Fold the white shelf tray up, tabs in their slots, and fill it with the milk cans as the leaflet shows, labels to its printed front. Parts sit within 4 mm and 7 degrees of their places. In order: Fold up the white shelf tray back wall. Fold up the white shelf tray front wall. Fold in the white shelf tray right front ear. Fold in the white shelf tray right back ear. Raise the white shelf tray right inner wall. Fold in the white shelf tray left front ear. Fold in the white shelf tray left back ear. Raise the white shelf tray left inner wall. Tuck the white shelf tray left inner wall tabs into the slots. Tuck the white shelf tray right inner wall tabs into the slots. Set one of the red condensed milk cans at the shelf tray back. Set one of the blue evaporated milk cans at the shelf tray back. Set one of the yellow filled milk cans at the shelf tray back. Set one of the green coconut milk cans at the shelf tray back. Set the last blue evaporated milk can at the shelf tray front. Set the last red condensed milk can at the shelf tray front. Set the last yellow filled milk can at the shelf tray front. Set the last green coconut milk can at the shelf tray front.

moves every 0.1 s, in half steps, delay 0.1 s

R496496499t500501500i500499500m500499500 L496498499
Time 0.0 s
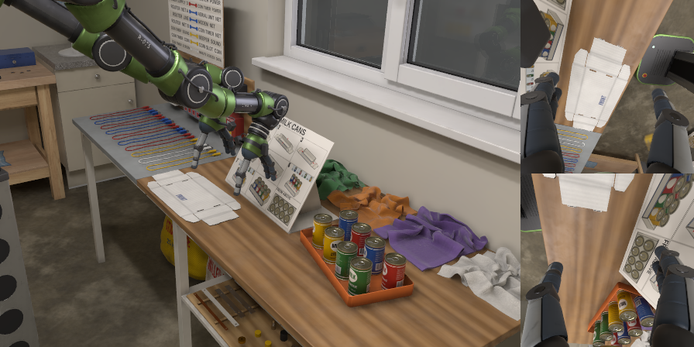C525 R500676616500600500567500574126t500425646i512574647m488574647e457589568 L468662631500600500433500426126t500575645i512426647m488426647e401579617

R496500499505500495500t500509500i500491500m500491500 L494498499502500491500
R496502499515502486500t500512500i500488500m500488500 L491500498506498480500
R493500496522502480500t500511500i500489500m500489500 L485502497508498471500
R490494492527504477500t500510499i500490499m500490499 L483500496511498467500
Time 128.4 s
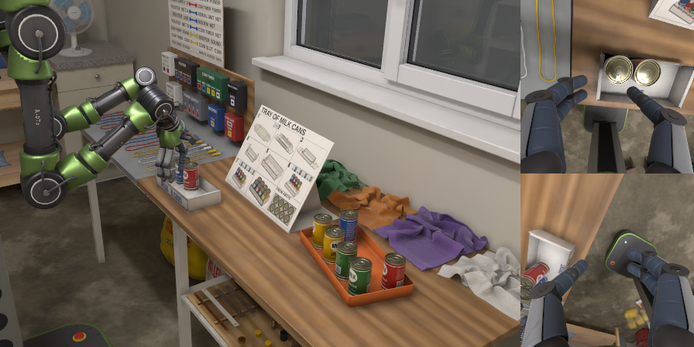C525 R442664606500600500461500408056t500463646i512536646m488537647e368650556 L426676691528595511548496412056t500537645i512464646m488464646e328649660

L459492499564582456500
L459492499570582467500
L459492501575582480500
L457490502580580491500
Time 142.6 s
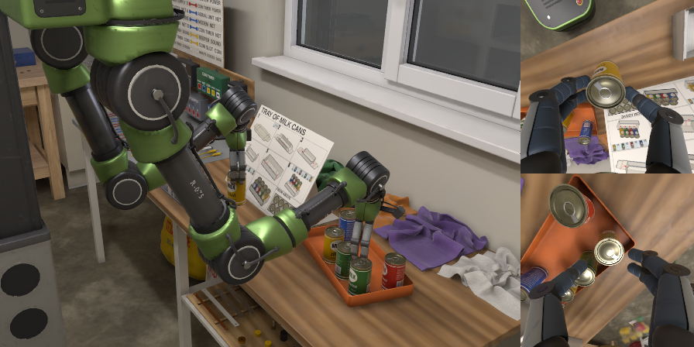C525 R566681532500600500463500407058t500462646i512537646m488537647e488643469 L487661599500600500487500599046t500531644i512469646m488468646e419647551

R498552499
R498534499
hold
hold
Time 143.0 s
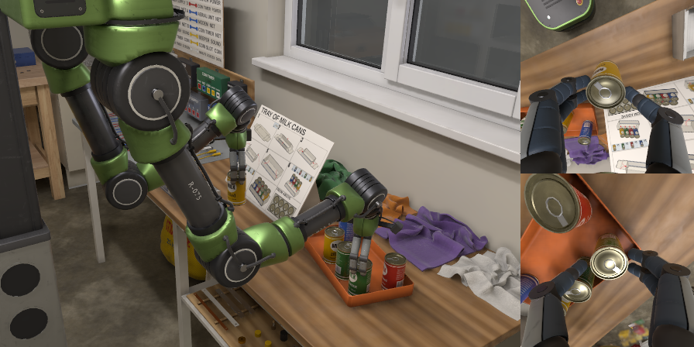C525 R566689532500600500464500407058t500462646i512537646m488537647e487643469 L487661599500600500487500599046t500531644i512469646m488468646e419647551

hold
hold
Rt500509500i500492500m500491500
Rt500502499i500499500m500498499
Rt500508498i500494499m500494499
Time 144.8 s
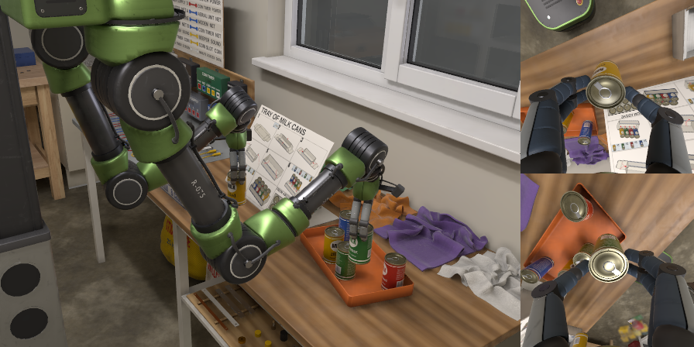C525 R560661526501600500463501407046t500469645i512532646m488532646e486644467 L487662599500600500487500599046t500531644i512469646m488468646e419647551

R398498399498506500500
R406502405500506500500
R420502420500506500500
R433502436500506502500
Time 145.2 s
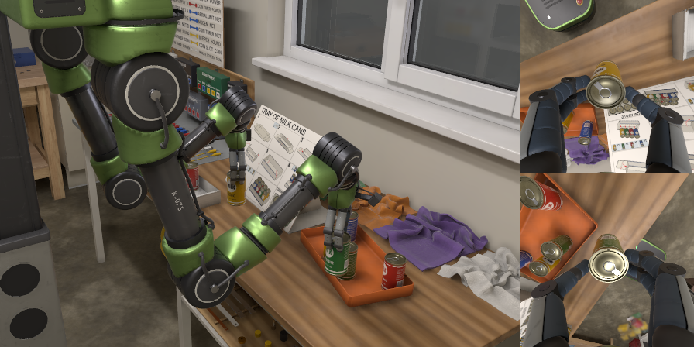C525 R544661510501600500460501409046t500469645i512532646m488532646e470649456 L487661599500600500487500599046t500531644i512469646m488468646e419647551

R453502456
R473500473
R487498489498500500500
R495498497
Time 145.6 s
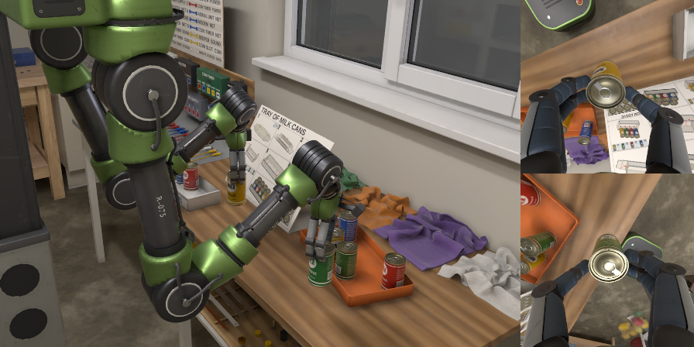C525 R537661503500600500458500409046t500469645i512532646m488532646e464650453 L487661599500600500487500599046t500531644i512469646m488468646e419647551

hold
hold
hold
hold
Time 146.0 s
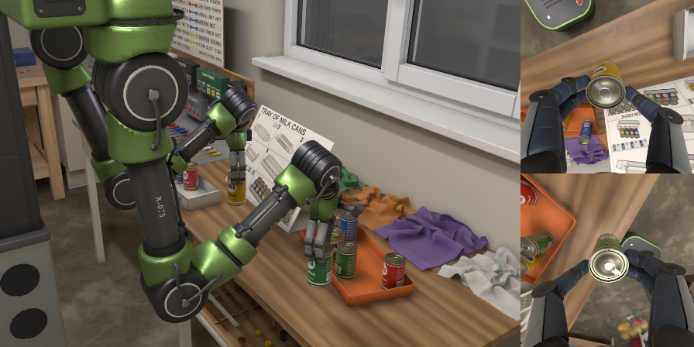C525 R537661503500600500458500409046t500469645i512532646m488532646e464650453 L487661599500600500487500599046t500531644i512469646m488468646e419647551

B500503500
B499510500
B499519500
B499527501
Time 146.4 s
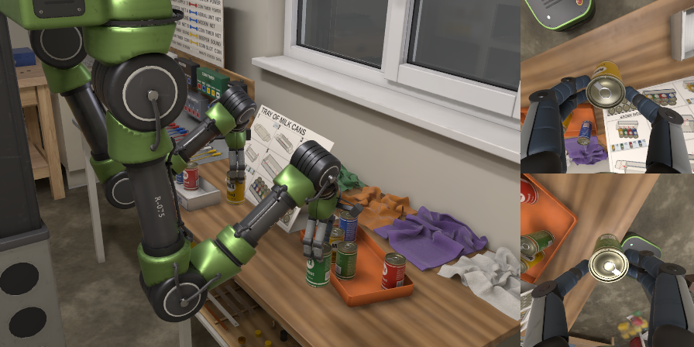C525 R535662506500600500458500409046t500469645i512532646m488532646e462650456 L485661601500600501487499599046t500531644i512469646m488468646e417647554

B499535501
B498542501
B498548501
B497552502
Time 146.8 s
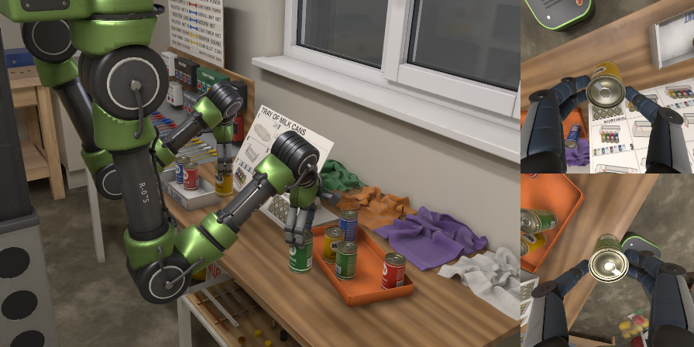C525 R524661521500600500458500409046t500469645i512532646m488532646e451650471 L474661617500600500486500599046t500531644i512469646m488468646e406647569

B497557502
B497561502
B497565502
Lt500485497m500516496 B497567502
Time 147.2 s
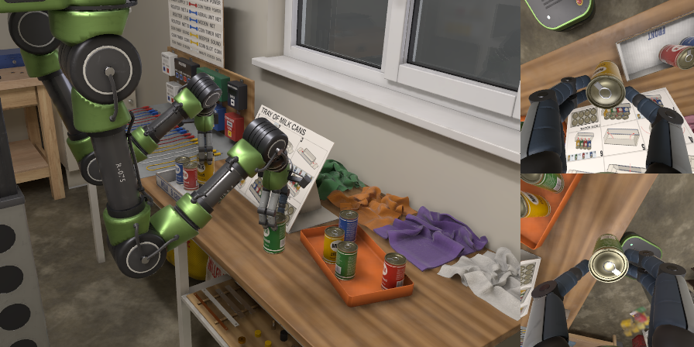C525 R508661543500600500459500409046t500469645i512532646m488532646e436650492 L457661638500600500486500599046t500531644i512469646m488468646e390647590

B497569502
B497570502
B497570502
B497568501
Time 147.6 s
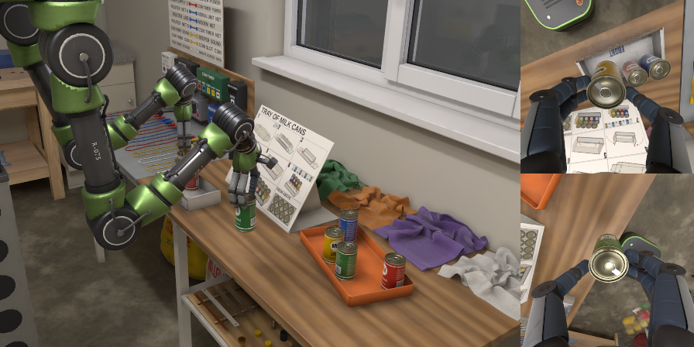C525 R490661569500600500459500409046t500469645i512532646m488532646e418650517 L438661664500600500485500599046t500532645i512469646m488468646e372647615

B497566501
B497563502
B497559502
B497554502
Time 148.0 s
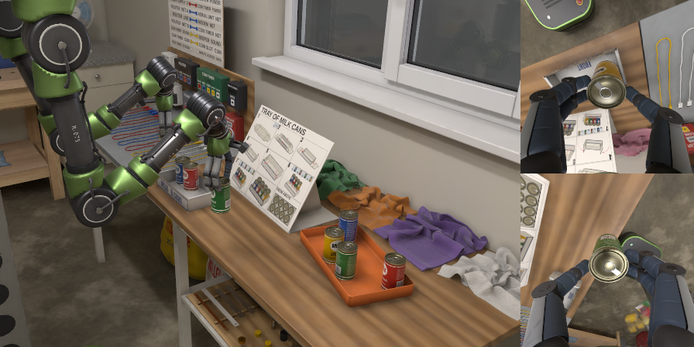C525 R473661592500600500460500408046t500469645i512532646m488532646e401650540 L421662686500600500485500599046t500532645i512469646m488468646e355647637

L499496496500500500500 B498549501
B498543501
B498536501
B499529501
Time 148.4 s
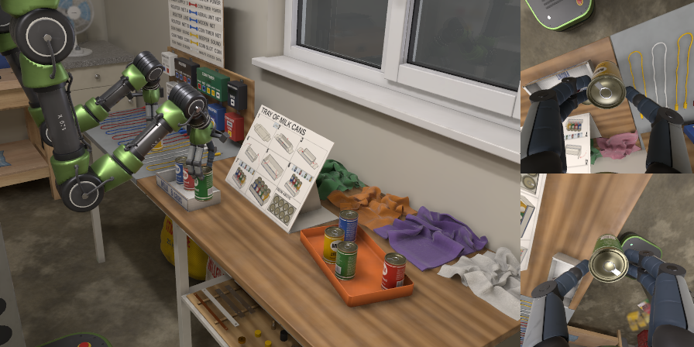C525 R461661608500600499460500408046t500469645i512532646m488532646e390650555 L409662702500600500484500599046t500532645i512469646m488468646e343647652

B499522500
B499515500
hold
hold
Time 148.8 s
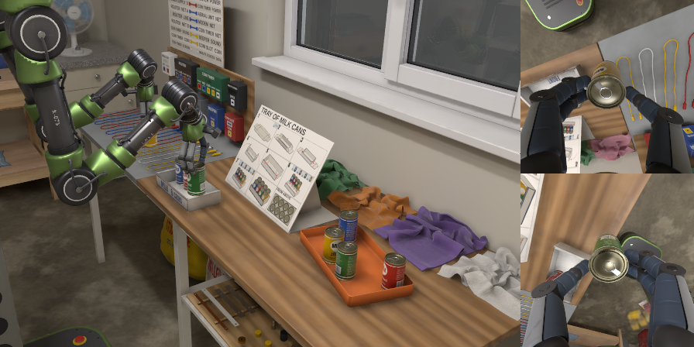C525 R457661613500600499460500408046t500469645i512532646m488532646e386650561 L404661708500600500484500599046t500532645i512469646m488468646e339647658

hold
hold
Ri500485496 L498498500
hold
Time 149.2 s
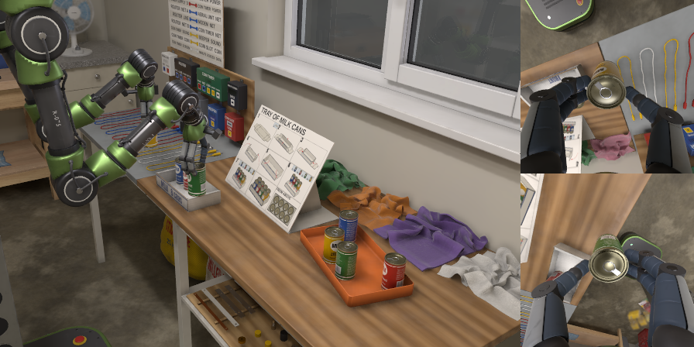C525 R458661612500600500460500408046t500469645i512532646m488532646e386650560 L405661707500600500484500599046t500532645i512469646m488468646e339647658

hold
hold
hold
hold
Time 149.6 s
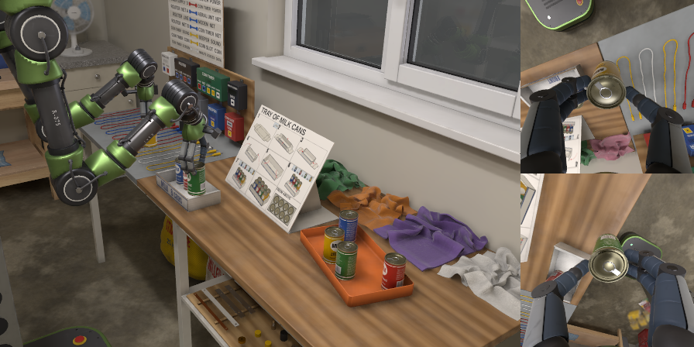C525 R457661613500600500460500408046t500469645i512532646m488532646e386650561 L405661707500600500484500599046t500532645i512469646m488468646e339647658

R493498532500494500500
R487500569500488500500
R481502609500482500500
R479504637500480500500
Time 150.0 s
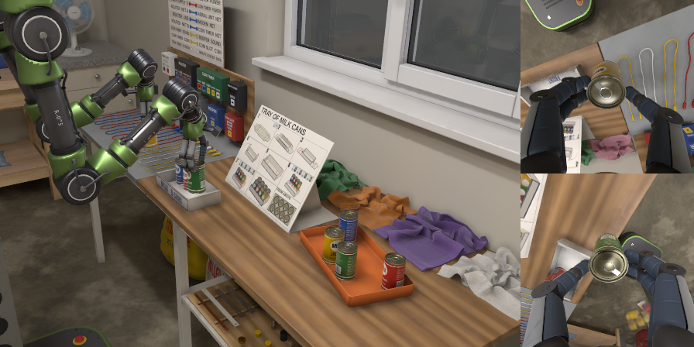C525 R456662622500600499465499406046t500469645i512532646m488532646e389650563 L405661707500600500484500599046t500532645i512469646m488468646e339647658

R475504654502480500500
R474504660502480500500
R473504654502482500500
R476502641502486500500
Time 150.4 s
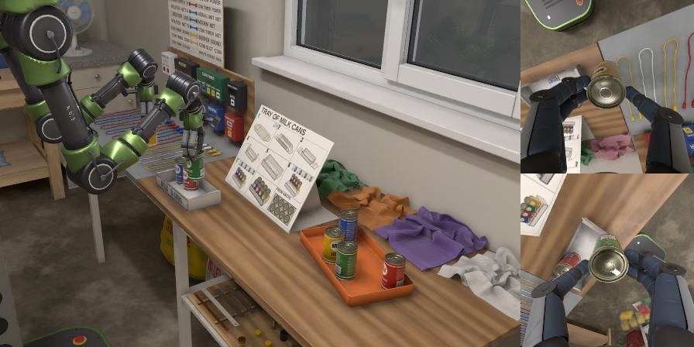C525 R453663648500600499476499403046t500469645i512532646m488532646e396647575 L405661707500600500484500599046t500532645i512469646m488468646e339647658

R478502616502490500500
R482500590502492500500
R488498554
R494498526
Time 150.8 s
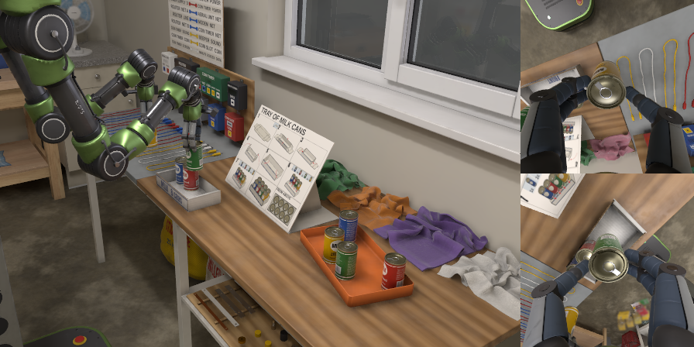C525 R450664665500600499481499402046t500469645i512532646m488532646e399644584 L405661707500600500484500599046t500532645i512469646m488468646e339647658

hold
hold
hold
R509500494
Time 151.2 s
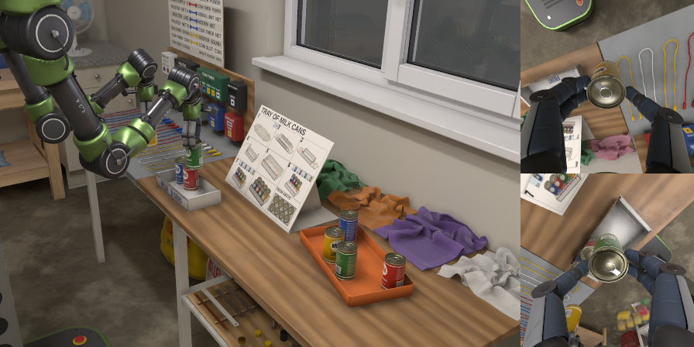C525 R450664666500600500481500402046t500469645i512532646m488532646e399644585 L405661707500600500484500599046t500532645i512469646m488468646e339647658

R516504490
R514514490
R509526494
R501544496 Lm500514497
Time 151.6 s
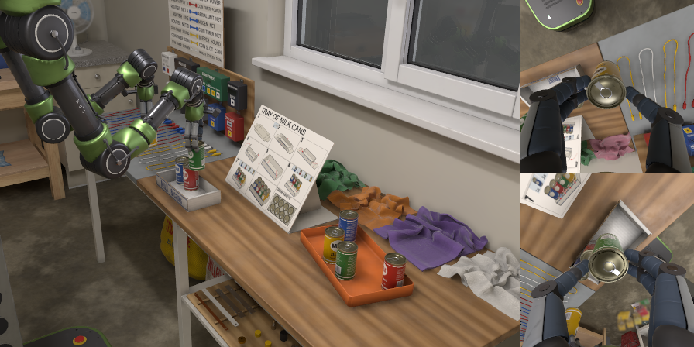C525 R452666665500600500481500402046t500469645i512532646m488532646e400644584 L405661707500600500484500599046t500532645i512469646m488468646e339647658

R500558498
R498568499
R498570499t500516497
R501558504
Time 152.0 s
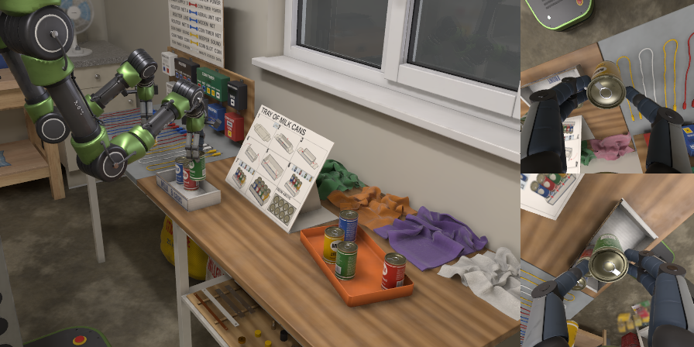C525 R452677665500600500481500402046t500468645i512532646m488532646e398645582 L405661707500600500484500599046t500532645i512469646m488468646e339647658

R504542507
R500532510
R496530507
R493534504
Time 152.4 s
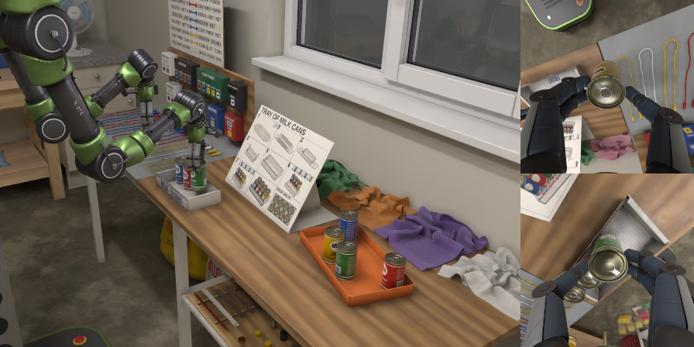C525 R452684666500600500481500402046t500468645i512531646m488531646e397645582 L405661707500600500484500599046t500532645i512469646m488468646e339647658

R494534501
R498528499
R500518498
R500510498
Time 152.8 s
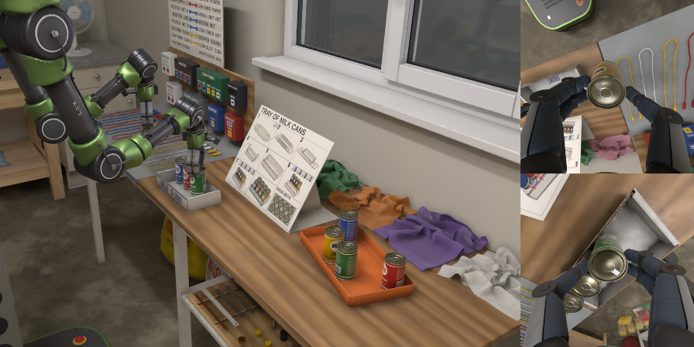C525 R452689667500600500482500402046t500468645i512531646m488531646e397646581 L405661707500600500484500599046t500532645i512469646m488468646e339647658

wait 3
Rt500508499i500493499m500493499
Rt500500501i500499500m500499500
Rt500499500i500502500m500502500
Rt500498500i500503500m500503500
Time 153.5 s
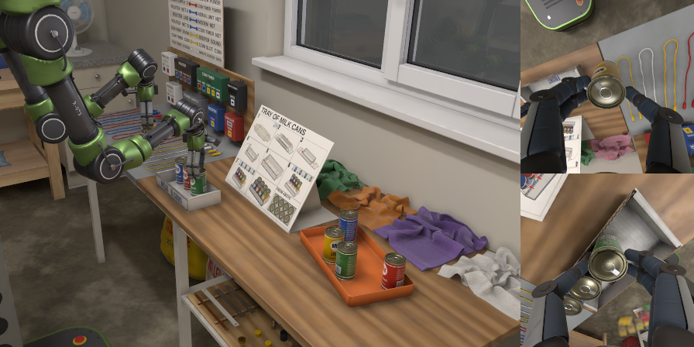C525 R452690667500600500481500402049t500466646i512532646m488532647e397646581 L405661707500600500484500599046t500532645i512469646m488468646e339647658

Rt500497499i500504500m500504500
hold
Rt500497500
hold
R498486499 L509498486500502500500
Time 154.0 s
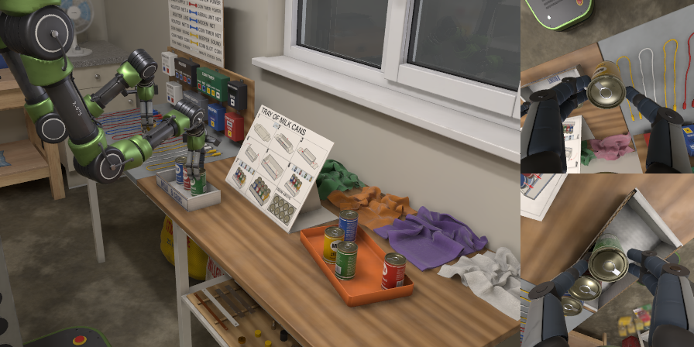C525 R452690667500600500481500402056t500463645i512536646m488536646e397646581 L405661707500600500484500599046t500532645i512469646m488468646e339647658

R498464499 L529498464500508500500
R496440484500502500500 L551500437500514500500
R495422460 L570500414500520500500
R490424422500504500500 L584502396500522500500
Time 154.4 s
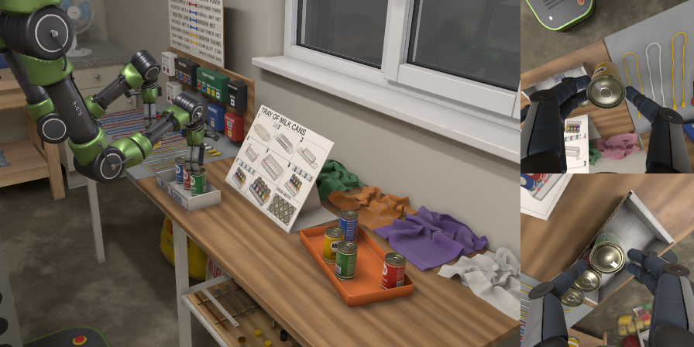C525 R451682665500600500481500402056t500462646i512536646m488536646e396646580 L412662699500600500491500600046t500532645i512469646m488468646e341647656

R485436382500506500500 L595500387500524500500
R480452353500508500500 L598500382500522500500
R478460339500510500500 L599502380500522498500
R475462333499512502500 L599502380500520498500
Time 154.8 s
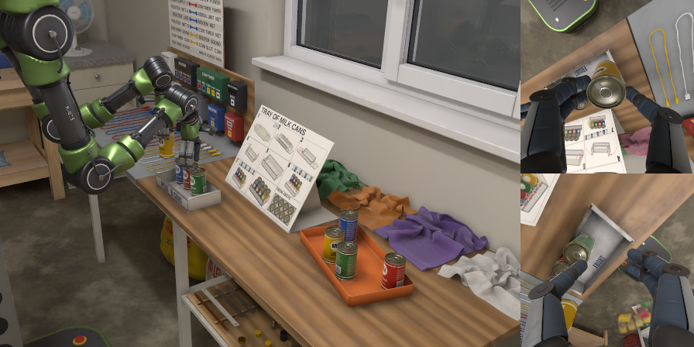C525 R449673643501600501477501403056t500462646i512536646m488536646e389649568 L428662680499600500504500600046t500532645i512469646m488468646e350644652

R475462333498514500500 L597502381500520498500
R476464339498516500500 L593502388500518498500
R477466349498518500500 L585500398498514499500
R479472369498518500500 L573500411498512499500
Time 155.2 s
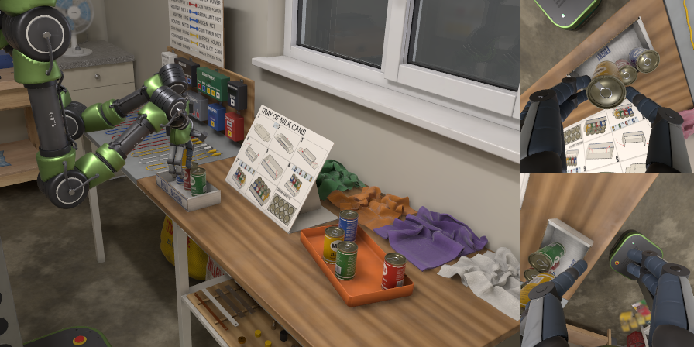C525 R445667617500600501468501405056t500462646i512536646m488536646e377651555 L444663661500600500514500599046t500532645i512469646m488468646e361639646

R483476395498516500500 L559498429
R487484427498512500500 L539500450500506500500
R493490461498508500500 L521498475
R494496483
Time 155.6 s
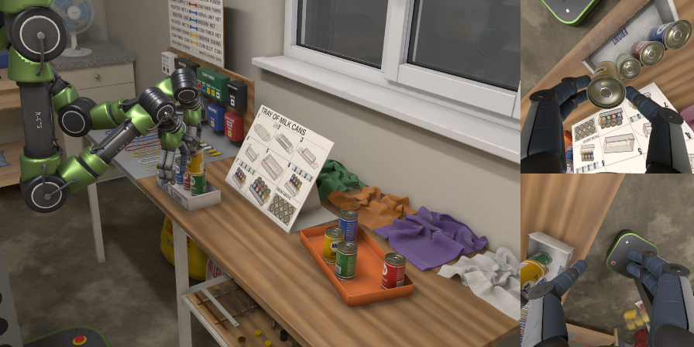C525 R443664602500600501461501408056t500462646i512536646m488536646e369650552 L452664651499600500518500598046t500532645i512469646m488468646e367635642

hold
L498496500500500498500
hold
R498498500
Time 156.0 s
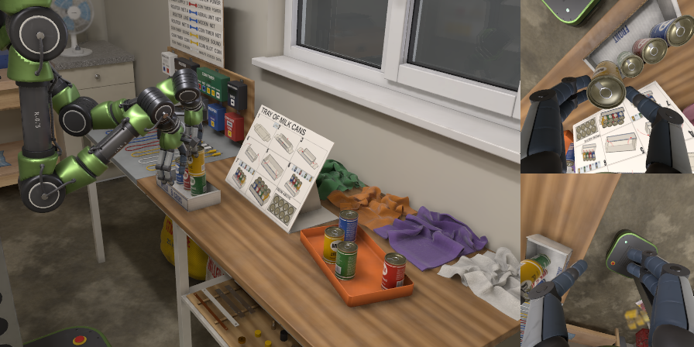C525 R443663602500600500460500408056t500462646i512536646m488536646e369650551 L452663651500600500518500598046t500532645i512469646m488468646e368635642

hold
L496498501
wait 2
L494500499
L491504498
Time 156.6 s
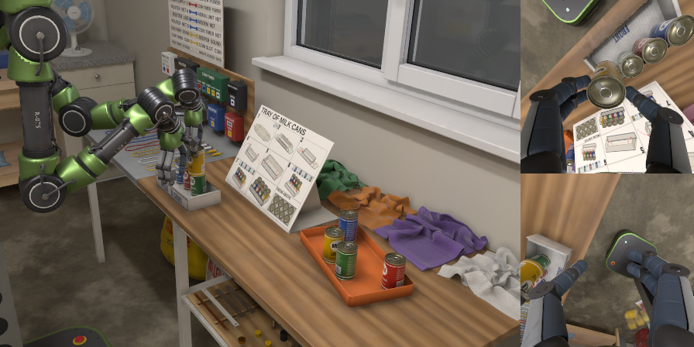C525 R443663602500600500460500408056t500462646i512536646m488536646e369650552 L452664651500600500518500598046t500532645i512469646m488468646e367635642

L493514497
L493526497
L496544499
L496558499
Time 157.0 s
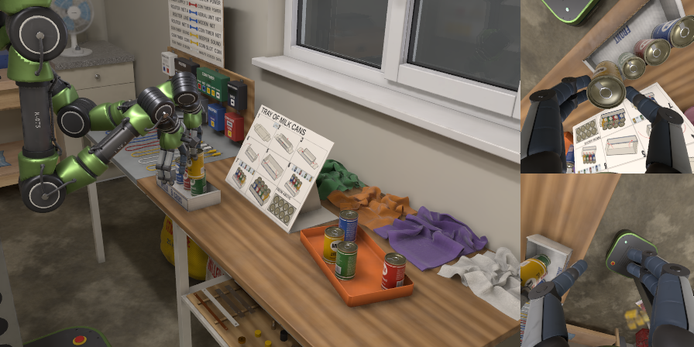C525 R443663602500600500460500408056t500462646i512536646m488536646e369650552 L452668651500600500518500598046t500532645i512469646m488468646e366636642

L498568500
L500568500
L511554504
L523536509
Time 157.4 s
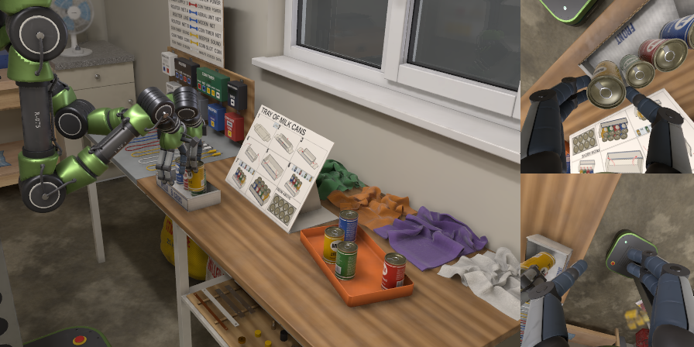C525 R443663602500600500460500408056t500462646i512536646m488536646e369650552 L452679651500600500518500598046t500532645i512469646m488468646e364637642

L530520513
L531512517
L526512516
L520514516
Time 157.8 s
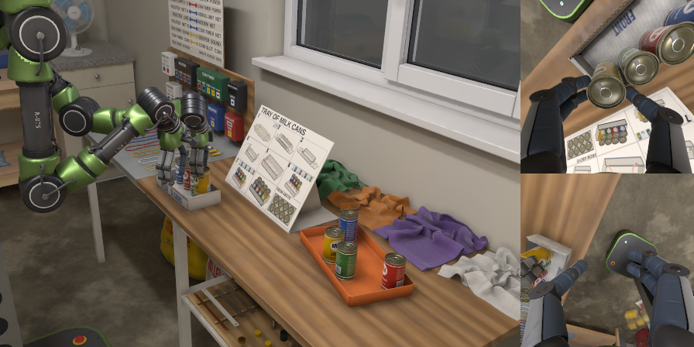C525 R443663602500600500460500408056t500462646i512536646m488536646e369650552 L458683653500600500518500598046t500532645i512469646m488468646e368634643

L513524511
L506532507
L501532504
L499526502
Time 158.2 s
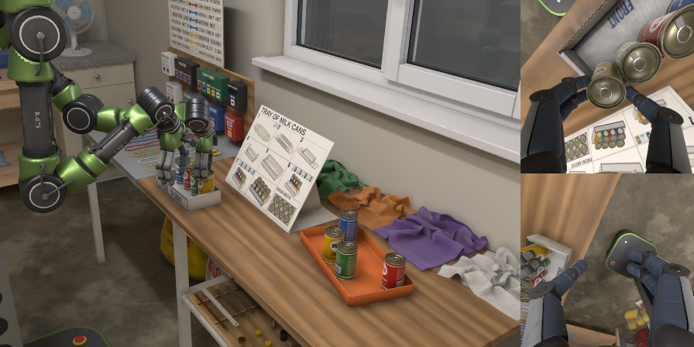C525 R443663602500600500460500408056t500462646i512536646m488536646e369650552 L460687655500600500518500598046t500532645i512469646m488468646e370633643

hold
hold
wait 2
L496500501t500492499i500507499m500507499
Lt500499500i500501500m500501500
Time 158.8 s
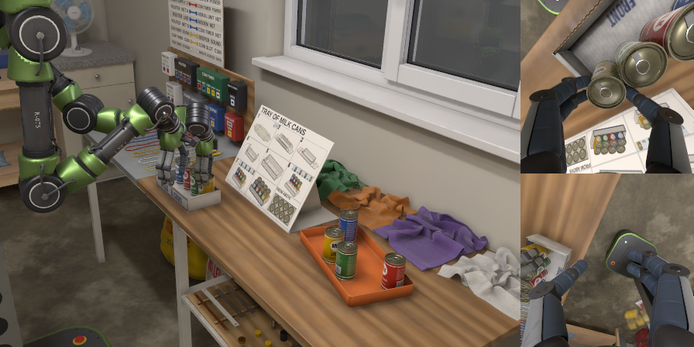C525 R443663602500600500460500408056t500462646i512536646m488536646e369650552 L460690655500600500518500598048t500533645i512469646m488468646e370633643

Lt500501500i500498500m500498500
Lt500502500i500497500m500497500
Lt500503500i500497500m500497500
hold
Li500498500
Li500498500m500499500
L498486500t500501500
L498466500
